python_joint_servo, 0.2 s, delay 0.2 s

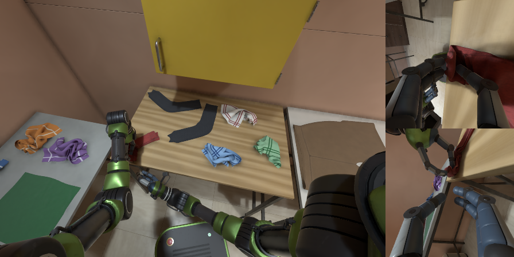R joints -49 -3 66 163 -56 -15, 422 194 806, 71 69 -14, 24 -43 -87, 14, tips 0 -16 146, 12 15 147, -12 16 146. L joints 2 21 80 3 -95 158, 535 262 811, -51 19 -84, 78 -30 -55, 20, tips 0 20 146, 12 -17 146, -12 -17 147. Torso joints 600. Base. Head -9 54. Camera 104 -10 1595, 57 -9 -81, -15 -99 0
right.servo_j([-0.854, -0.054, 1.153, 2.852, -0.977, -0.266])
right.gripper.move(0.014)
right.move_thumb(0.000, -0.016, 0.146)
right.move_index(0.012, 0.015, 0.147)
right.move_middle(-0.012, 0.016, 0.146)
left.servo_j([0.035, 0.370, 1.403, 0.046, -1.665, 2.751])
left.gripper.move(0.020)
left.move_thumb(0.000, 0.020, 0.146)
left.move_index(0.012, -0.017, 0.146)
left.move_middle(-0.012, -0.017, 0.147)
torso.move(0.600)
base.move(0.000, 0.000, 0.000)
head.move(-0.152, 0.951)

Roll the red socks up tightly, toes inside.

right.servo_j([-0.855, -0.055, 1.154, 2.852, -0.976, -0.266])
right.move_middle(-0.012, 0.015, 0.146)
left.servo_j([0.055, 0.304, 1.530, 0.109, -1.579, 2.740])
left.gripper.move(0.027)
left.move_thumb(0.000, 0.026, 0.147)
left.move_index(0.012, -0.019, 0.146)
left.move_middle(-0.012, -0.019, 0.147)
head.move(-0.152, 0.949)
